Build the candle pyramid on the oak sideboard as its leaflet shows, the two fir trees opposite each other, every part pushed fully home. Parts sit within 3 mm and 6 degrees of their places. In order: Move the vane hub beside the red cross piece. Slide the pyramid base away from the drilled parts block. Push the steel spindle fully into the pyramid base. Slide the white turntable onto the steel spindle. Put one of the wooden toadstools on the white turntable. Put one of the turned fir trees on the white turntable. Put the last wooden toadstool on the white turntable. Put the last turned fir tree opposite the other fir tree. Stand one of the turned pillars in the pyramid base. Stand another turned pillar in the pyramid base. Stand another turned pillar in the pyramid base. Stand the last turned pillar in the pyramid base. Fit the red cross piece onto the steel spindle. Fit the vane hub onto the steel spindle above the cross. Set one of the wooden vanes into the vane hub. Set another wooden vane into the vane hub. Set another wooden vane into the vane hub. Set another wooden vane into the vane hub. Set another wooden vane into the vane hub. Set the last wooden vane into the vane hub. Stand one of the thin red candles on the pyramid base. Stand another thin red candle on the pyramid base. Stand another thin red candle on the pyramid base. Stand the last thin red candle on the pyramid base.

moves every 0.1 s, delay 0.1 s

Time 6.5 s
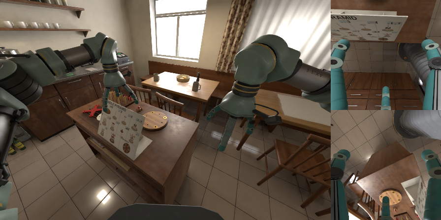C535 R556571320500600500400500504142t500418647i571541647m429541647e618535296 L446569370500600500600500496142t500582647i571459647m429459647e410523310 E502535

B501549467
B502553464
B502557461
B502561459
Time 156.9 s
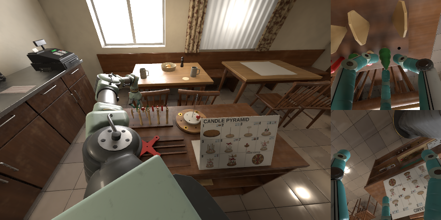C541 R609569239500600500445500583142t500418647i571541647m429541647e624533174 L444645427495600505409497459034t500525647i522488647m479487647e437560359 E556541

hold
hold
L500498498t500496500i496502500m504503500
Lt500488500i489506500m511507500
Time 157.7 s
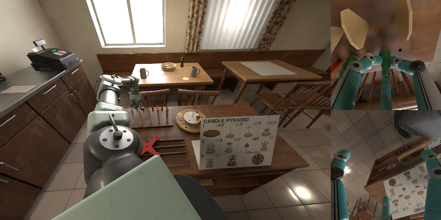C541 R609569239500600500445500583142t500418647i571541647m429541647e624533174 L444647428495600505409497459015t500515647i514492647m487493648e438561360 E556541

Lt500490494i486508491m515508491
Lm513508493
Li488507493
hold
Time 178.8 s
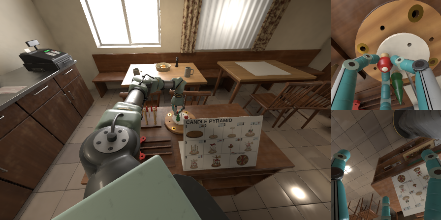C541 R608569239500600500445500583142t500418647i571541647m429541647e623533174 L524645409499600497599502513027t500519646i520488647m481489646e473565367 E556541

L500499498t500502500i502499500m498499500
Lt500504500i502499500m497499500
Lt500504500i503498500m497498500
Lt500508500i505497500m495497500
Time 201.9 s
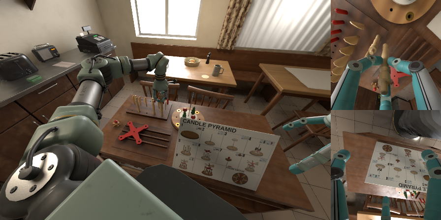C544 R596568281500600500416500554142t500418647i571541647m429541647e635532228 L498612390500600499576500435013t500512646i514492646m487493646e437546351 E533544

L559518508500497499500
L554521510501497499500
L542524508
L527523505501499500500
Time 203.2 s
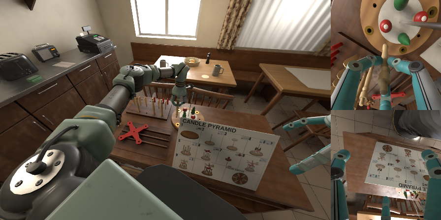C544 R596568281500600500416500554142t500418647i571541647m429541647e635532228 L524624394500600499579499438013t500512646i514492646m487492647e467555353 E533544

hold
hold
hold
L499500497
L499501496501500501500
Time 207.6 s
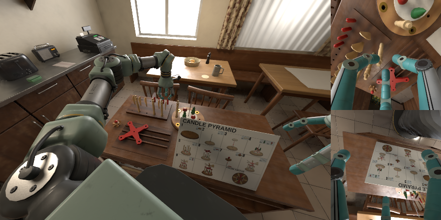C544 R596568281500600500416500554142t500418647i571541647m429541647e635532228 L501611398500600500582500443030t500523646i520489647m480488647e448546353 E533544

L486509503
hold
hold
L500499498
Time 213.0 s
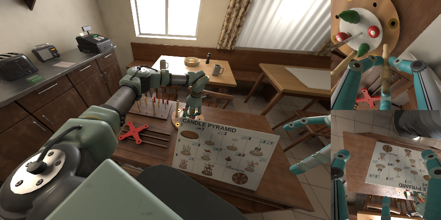C544 R596568281500600500416500554142t500418647i571541647m429541647e635532228 L542625370500600499579499439012t500515645i512494646m488493646e474556352 E533544

L499505499
L499504499
L499503499
L499502499
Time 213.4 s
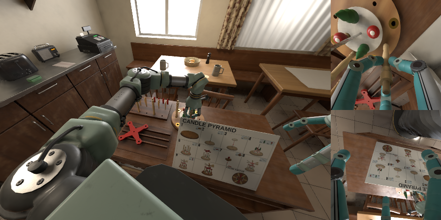C544 R596568281500600500416500554142t500418647i571541647m429541647e635532228 L542627370500600499579499439012t500515645i512494646m488493646e474557352 E533544

Lm511508493
hold
hold
L499501499
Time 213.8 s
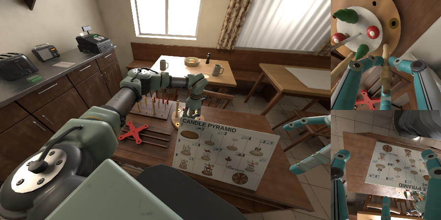C544 R596568281500600500416500554142t500418647i571541647m429541647e635532228 L542628370500600499579499439012t500515645i512494646m488494646e474558352 E533544

L499503499
L499505499
L499505499
L499504499
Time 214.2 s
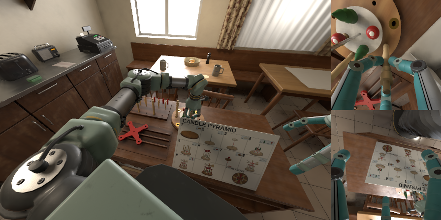C544 R596568281500600500416500554142t500418647i571541647m429541647e635532228 L542629370500600499579499439012t500515645i512494646m488494646e474558352 E533544

L499502499t500493497i491505495m509506495
Lt500498499i497502499m503502499
Lt500501500i501500500m499500500
Lt500502500i502499500m498499500
Lt500503500i503498500m497498500
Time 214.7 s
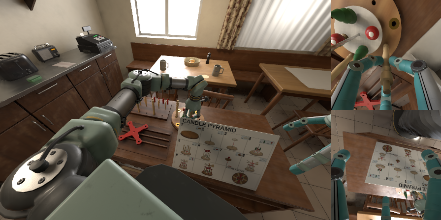C544 R596568281500600500416500554142t500418647i571541647m429541647e635532228 L542631370500600499579499439014t500516646i513493646m487493646e474559352 E533544

Lt500504500i504498500m497498500
Lt500505500i505497500m495497500
Li504497500m496497500
hold
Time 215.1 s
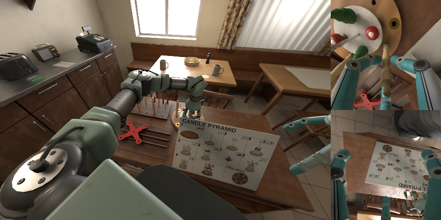C544 R596568281500600500416500554142t500418647i571541647m429541647e635532228 L542631370500600499579499439023t500520646i517491646m483491646e474559352 E533544

hold
Lt500500501
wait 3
L499488499
L499476499t500501500i501499500
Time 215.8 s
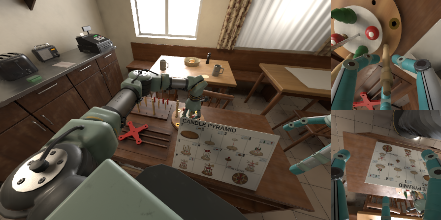C544 R596568281500600500416500554142t500418647i571541647m429541647e635532228 L542631370500600499579499439029t500522647i519489646m480489646e474559352 E533544

L496465498
L491463496
L474467491
L456473486500499501500
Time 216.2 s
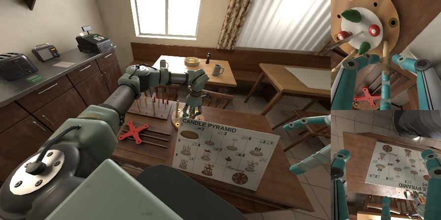C544 R596568281500600500416500554142t500418647i571541647m429541647e634532228 L541621369500600499579499439030t500523647i520488646m480489646e472553352 E533544

L442479485
L437481488500499500500
L435484497
L435487506499499500500e443497493
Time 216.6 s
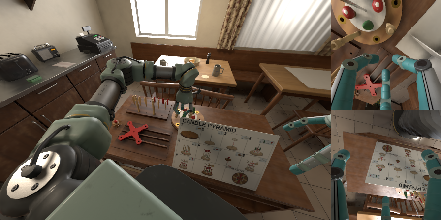C544 R596568281500600500416500554142t500418647i571541647m429541647e635532228 L524613365500600500580500440030t500523647i520488646m480489646e454547354 E533544

L437490516
L439493523500498500500
L442496530
L445498535
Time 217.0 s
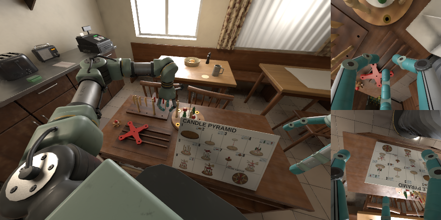C544 R596568281500600500416500554142t500418647i571541647m429541647e635532228 L502610370501600500580499440030t500523647i520488646m480489646e434546350 E533544

L448500540
L450501543500499501500
L451502544
L452502545
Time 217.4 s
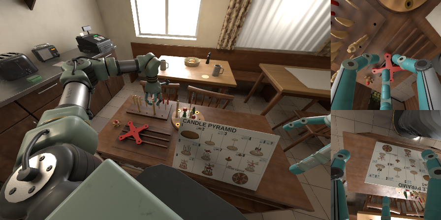C544 R596568281500600500416500554142t500418647i571541647m429541647e635532228 L483610384501600500581499441030t500523647i520488646m480489646e423546346 E533544

L452503544501499500500
L451502543501499500500
L449501538
L448499532501499501500
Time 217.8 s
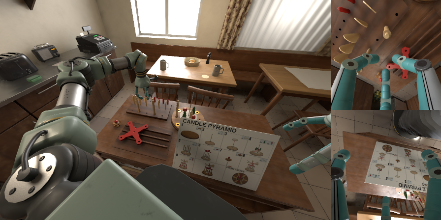C544 R596568281500600500416500554142t500418647i571541647m429541647e635532228 L466611400501600499582499442030t500523647i520488646m480489646e421547345 E533544

L456503522501499501500
L468507513
L483507505
hold
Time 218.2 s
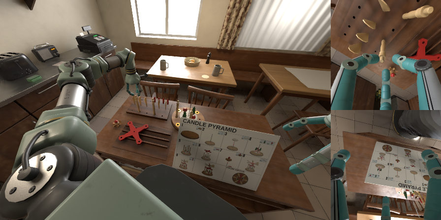C544 R596568281500600500416500554142t500418647i571541647m429541647e635532228 L450613410501600500582499443030t500523647i520488646m480489646e421548345 E533544

hold
hold
hold
L500498499
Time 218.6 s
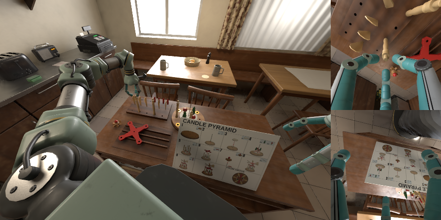C544 R596568281500600500416500554142t500418647i571541647m429541647e635532228 L448614411500600500582500443030t500523647i520488646m480489646e420548345 E533544

hold
L501503499
L502512498
L502520498500499500500
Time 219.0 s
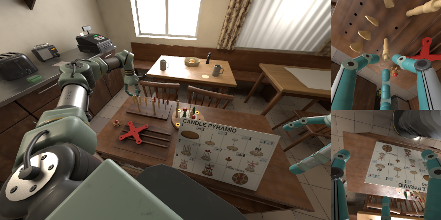C544 R596568281500600500416500554142t500418647i571541647m429541647e635532228 L448615411500600500582500443030t500523647i520488646m480489646e421549345 E533544

L501526498
L501527499
L501528499
L501525498
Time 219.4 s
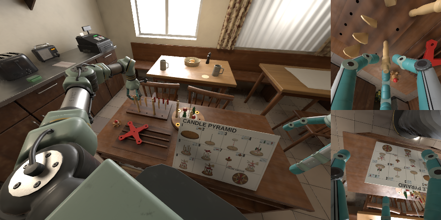C544 R596568281500600500416500554142t500418647i571541647m429541647e635532228 L449624411500600500583500444030t500523647i520488646m480489646e422553346 E533544

L500520498500500500500
L500512498
L500505498
hold
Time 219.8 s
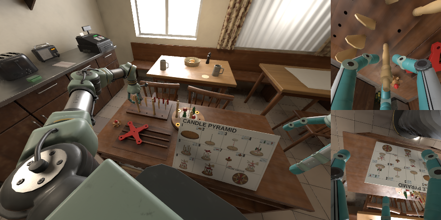C544 R596568281500600500416500554142t500418647i571541647m429541647e635532228 L449632411500600500583500444030t500523647i520488646m480489646e423557346 E533544

hold
Lt500491500i493504500m507504500
Lt500488500i490506500m510506500
Lt500492500i490506500m509505500
Lt500496498i495503498m505503498
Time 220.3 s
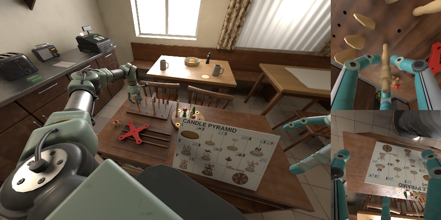C544 R596568281500600500416500554142t500418647i571541647m429541647e635532228 L449632411500600500583500444019t500516647i516491647m485492647e423557346 E533544

Lt500493496i491505495m509505495
Lt500489494i487507491m514507491
Lm513507492
hold
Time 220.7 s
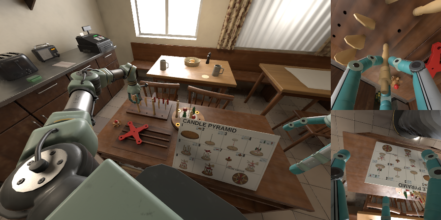C544 R596568281500600500416500554142t500418647i571541647m429541647e635532228 L449632411500600500583500444013t500514646i513493646m488493646e423557346 E533544

Li488506493
Lm512507493
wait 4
L501497498
hold
hold
hold
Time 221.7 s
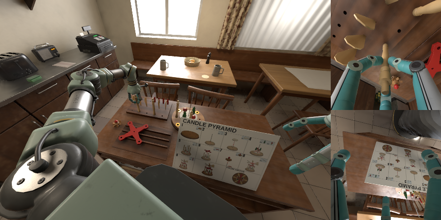C544 R596568281500600500416500554142t500418647i571541647m429541647e635532228 L449632411500600500583500444012t500514646i513493646m488493646e423557346 E533544

L501491498
L501483498
L500471498
L500461498
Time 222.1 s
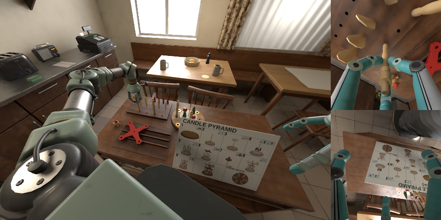C544 R596568281500600500416500554142t500418647i571541647m429541647e635532228 L449629411500600500583500444012t500514646i513493646m488493646e423556346 E533544

L500449498
L500440498
L500435498
L500436498
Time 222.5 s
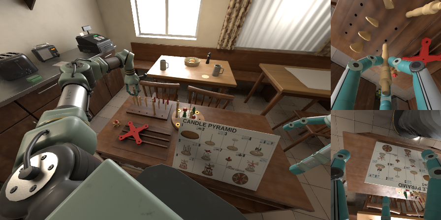C544 R596568281500600500416500554142t500418647i571541647m429541647e635532228 L449611411500600500583500444012t500514646i513493646m488493646e421548346 E533544

L501447498
L501460498
L500477498
hold
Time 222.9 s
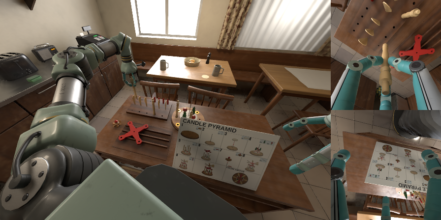C544 R596568281500600500416500554142t500418647i571541647m429541647e635532228 L449594411500600500583500444012t500514646i513493646m488493646e422539345 E533544

L500496498
hold
hold
B500499499
B503494490
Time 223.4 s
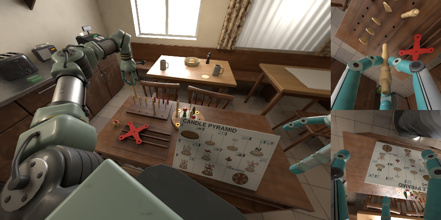C544 R596568281500600500416500554142t500418647i571541647m429541647e635532228 L449592411500600500583500444012t500514646i513493646m488493646e422538345 E533544

B508483474
B513471457
B516462444
L510495496m511508493 B518457436
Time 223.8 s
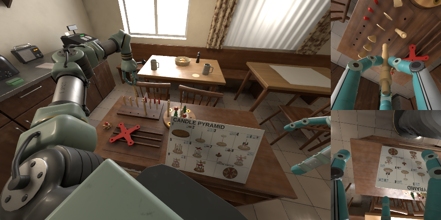C544 R598567281501600500416501554142t500418647i571541647m429541647e637532229 L451593411501600500583499444012t500514646i513493646m488493646e422538343 E533544

B518456434
B516459439
B513467451
B509479467
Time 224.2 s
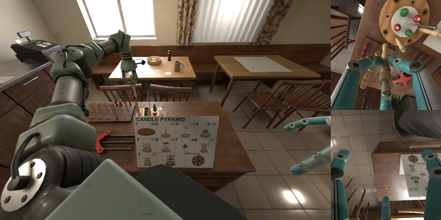C544 R595568281499600500416499554142t500418647i571541647m429541647e630532230 L448592410499600500583500444012t500514646i513493646m488494646e415538343 E532544

B504491485
hold
hold
hold
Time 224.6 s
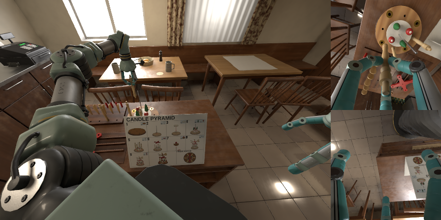C544 R595568281500600500416500554142t500418647i571541647m429541647e634532229 L447592411500600500583500444012t500514646i513493646m487494646e421538345 E533544

hold
hold
hold
hold
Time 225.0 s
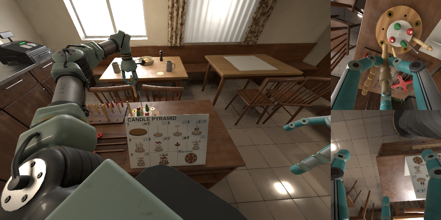C544 R596568281500600500416500554142t500418647i571541647m429541647e635532227 L449592411500600500583500444012t500514646i513493646m487494646e422538345 E533544

hold
hold
hold
hold
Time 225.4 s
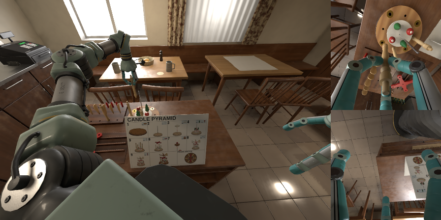C544 R596568281500600500416500554142t500418647i571541647m429541647e635532228 L449592411500600500583500444012t500514646i513493646m487494646e422538345 E533544

L505508502
L508520506500499500500
L511536510500497500500
L512547513500496500500
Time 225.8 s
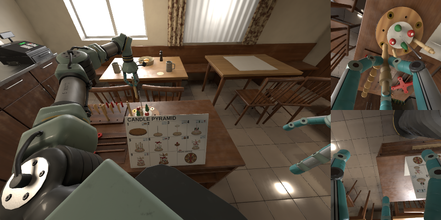C544 R596568281500600500416500554142t500418647i571541647m429541647e635532228 L450597413500600499583500444012t500514646i513493646m487494646e424539346 E533544

L513555512501495500500
L513556510501495500500
L510548506
L507536503
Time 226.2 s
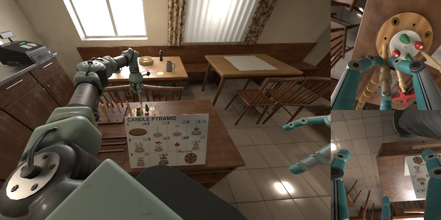C544 R596568281500600500416500554142t500418647i571541647m429541647e635532228 L455617417500600499586500450012t500514646i513493646m487494646e432549349 E533544

L503520500501499500500i489507494m512508492
hold
L501500498
hold
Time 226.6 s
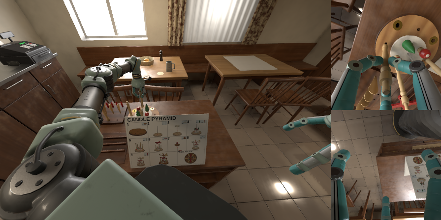C544 R596568281500600500416500554142t500418647i571541647m429541647e635532228 L456624418500600500587500450012t500514646i513493646m488494646e436555351 E533544

hold
L501500498499500499500
L501502497
L501503497499500499500
L500504497
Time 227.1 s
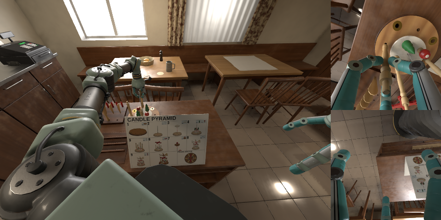C544 R596568281500600500416500554142t500418647i571541647m429541647e635532228 L456625418501600499587499451012t500514646i513493646m488494646e437556351 E533544

L500504498
L501504498
L501503498
L501503497
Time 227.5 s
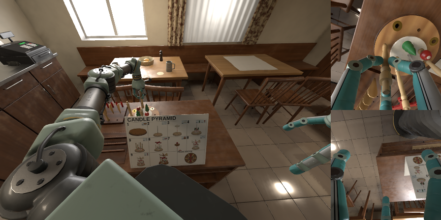C544 R596568281500600500416500554142t500418647i571541647m429541647e635532228 L456627418501600499587498451012t500514646i513493646m488494646e437557351 E533544

L500501497
hold
hold
hold
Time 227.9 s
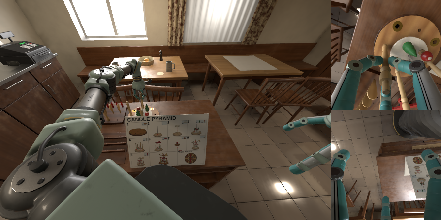C544 R596568281500600500416500554142t500418647i571541647m429541647e635532228 L456628418501600499587498451012t500514646i513493646m488494646e437558351 E533544

hold
hold
L500498497
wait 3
L501500497
L501503497
L500505497
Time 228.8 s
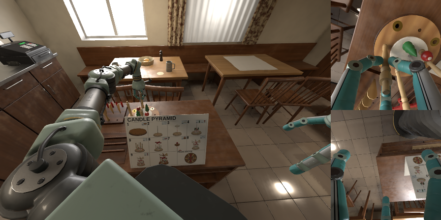C544 R596568281500600500416500554142t500418647i571541647m429541647e635532228 L456628418501600499587498451012t500514646i513493646m488494646e437558351 E533544

L500504497
L500503497
Lt500492496i491505496m509506495
L500500498t500497499i497502499m503502499
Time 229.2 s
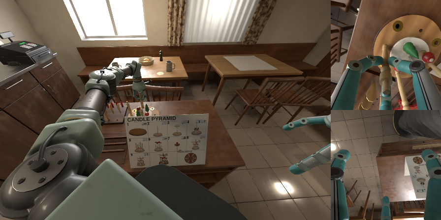C544 R596568281500600500416500554142t500418647i571541647m429541647e635532228 L456631418501600499587498451012t500514646i513493646m488494646e437559351 E533544

Lt500501500i501500500m499500500
Lt500502500i502499500m498499500
Lt500503500i503498500m497499500
Lt500504500i504498500m497498500
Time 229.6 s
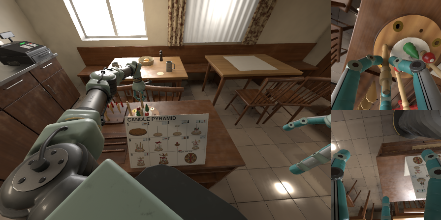C544 R596568281500600500416500554142t500418647i571541647m429541647e635532228 L456631418501600499587498451016t500515646i515492646m486493646e438559351 E533544

Lt500506500i504497500m495497500
L500498497
hold
hold
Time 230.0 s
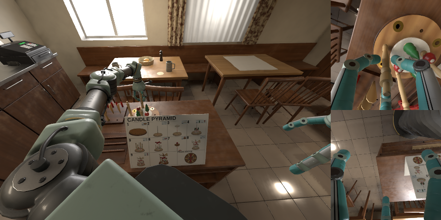C544 R596568281500600500416500554142t500418647i571541647m429541647e635532228 L456631418501600499587498451026t500521646i519490646m482490646e438559351 E533544

Lt500501500
Lm500499500
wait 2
L501488497
L500477497i501499500
L499466496
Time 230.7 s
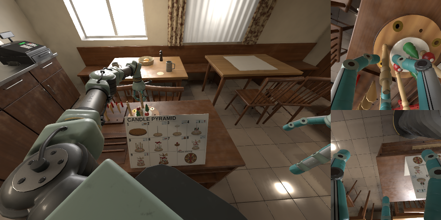C544 R596568281500600500416500554142t500418647i571541647m429541647e635532228 L456630418501600499587498450029t500523646i519489646m481489646e438559351 E533544

L495463494
L482467486
L467472477500499500500
L454478470
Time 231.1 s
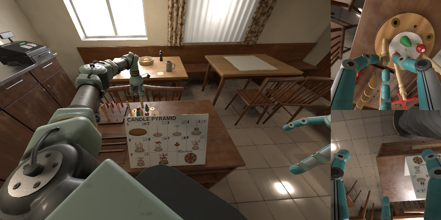C544 R596568281500600500416500554142t500418647i571541647m429541647e635532228 L453618416501600499587498450030t500523646i520488646m481489646e432552350 E533544

L448481467500499500500
L446484467500499500500
L446486469500498501500
L445489471
